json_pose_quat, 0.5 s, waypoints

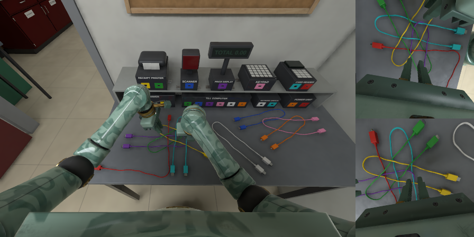R 438 -52 70, 26 0 -97, 0 -100 0, 16. L 462 83 94, -3 -27 -96, -99 12 0, 17. Base. Head 0 53. Camera 120 0 628, 60 0 -80, 0 -100 0
{"right": {"position": [0.438, -0.052, 0.070], "rotation": [0.002, 0.991, -0.001, 0.131], "gripper": 0.016}, "left": {"position": [0.462, 0.083, 0.094], "rotation": [0.104, 0.658, -0.740, 0.092], "gripper": 0.017}, "base": [0.000, 0.000, 0.000], "head": [0.001, 0.926]}

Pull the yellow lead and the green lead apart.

{"right": {"position": [0.438, -0.051, 0.070]}, "left": {"position": [0.465, 0.078, 0.070], "rotation": [0.102, 0.608, -0.783, 0.086]}}
